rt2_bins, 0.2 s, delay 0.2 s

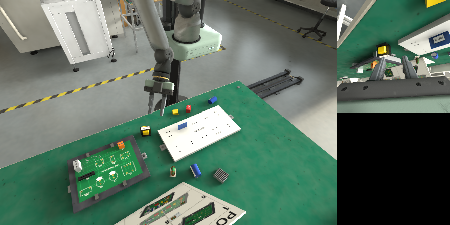R 423 -367 77, 55 -44 -71, 62 79 0, 37. Camera 825 -525 578, -57 31 -76, 46 89 2

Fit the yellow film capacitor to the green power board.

0 122 158 116 126 127 151 170
